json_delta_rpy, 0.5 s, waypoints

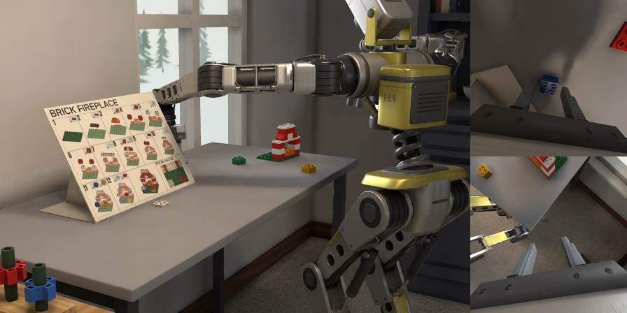R 391 -196 182, 3 23 -97, 99 -16 0, 50. L 455 491 30, -24 -1 -97, 1 -100 0, 50. Base. Camera -1263 1273 479, 84 -50 -22, -51 -86 0

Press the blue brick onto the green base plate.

{"right": {"position": {"x": -0.1, "y": -0.1, "z": 0.0}}, "left": {"position": {"x": -0.1, "y": 0.3, "z": -8.4}, "rotation": {"roll": 0.0, "pitch": -0.1, "yaw": 0.0}}, "base": {"forward": -0.1, "left": 0.0, "turn_left": 0.0}}
